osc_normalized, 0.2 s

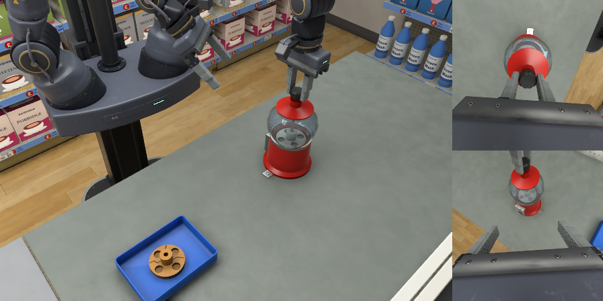R 396 143 1075, 45 46 -77, 71 -70 0, 110. L 528 277 1037, 0 0 -100, -98 -18 0, 32. Base. Camera 1087 -282 1590, -61 39 -70, 54 84 0

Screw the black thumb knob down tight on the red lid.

[0.000, 0.000, 0.000, 0.000, 0.000, 0.000, -1.00, -0.001, 0.003, 0.000, 0.001, 0.001, -0.702, 0.64, 0.000, 0.000, 0.000]
